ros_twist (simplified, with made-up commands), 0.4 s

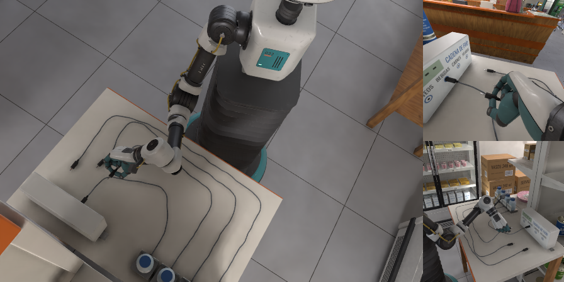R 468 -455 57, 44 -23 -87, -47 -88 0, 2, tips 17 34 106, 19 56 109, 7 45 63, -10 42 56, -22 41 51. Base. Camera 868 -269 1399, -40 9 -91, -14 98 16

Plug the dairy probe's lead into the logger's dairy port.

twist: {linear: {x: 0.168, y: 0.011, z: 0.003}, angular: {x: 0.00, y: 0.01, z: 0.11}}
gripper: {position: 0.000}
thumb: {thumb_x: 0.000, thumb_y: 0.000, thumb_z: 0.000}
index: {index_x: 0.000, index_y: 0.000, index_z: 0.000}
middle: {middle_x: 0.000, middle_y: 0.000, middle_z: 0.000}
ring: {ring_x: 0.000, ring_y: 0.000, ring_z: 0.000}
little: {little_x: 0.000, little_y: 0.000, little_z: 0.000}
cmd_vel: {linear: {x: 0.000, y: 0.000}, angular: {z: 0.000}}
